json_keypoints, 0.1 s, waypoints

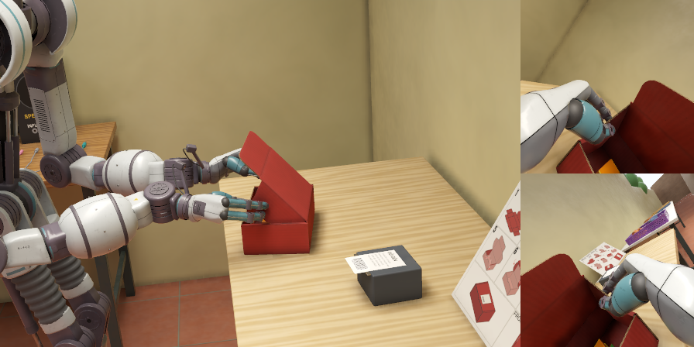R 606 -146 125, 93 28 -24, 33 -93 16, 0, tips 26 48 153, 31 70 156, 6 65 153. L 624 99 126, 88 -39 -26, -44 -88 -17, 0, tips 24 -47 153, 30 -68 155, 6 -63 153. Base. Camera 747 -1778 823, -7 93 -35, 100 5 -8
{"right": {"points": [494.9, -179.4, 154.1, 603.0, -136.3, 123.2, 609.5, -155.0, 126.4], "thumb": [25.7, 48.2, 153.2], "index": [30.6, 69.7, 155.8], "middle": [6.3, 65.1, 152.9]}, "left": {"points": [518.0, 146.2, 156.8, 619.6, 90.4, 124.3, 628.4, 108.0, 127.7], "thumb": [24.2, -47.0, 153.1], "index": [30.0, -67.5, 154.6], "middle": [5.7, -63.0, 153.3]}, "base": [0.0, 0.0, 0.000]}

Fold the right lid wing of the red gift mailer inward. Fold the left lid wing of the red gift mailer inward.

{"right": {"points": [497.7, -181.6, 151.1, 604.1, -135.9, 117.7, 611.4, -155.5, 121.0], "thumb": [25.7, 47.5, 153.1], "index": [30.2, 71.4, 155.5], "middle": [6.4, 66.1, 152.9]}, "left": {"points": [520.7, 147.3, 154.2, 621.1, 90.4, 119.8, 630.2, 107.9, 123.1], "thumb": [23.5, -69.7, 144.0], "index": [28.9, -52.0, 148.1], "middle": [6.0, -58.9, 151.2]}, "base": [0.2, 0.0, 0.000]}
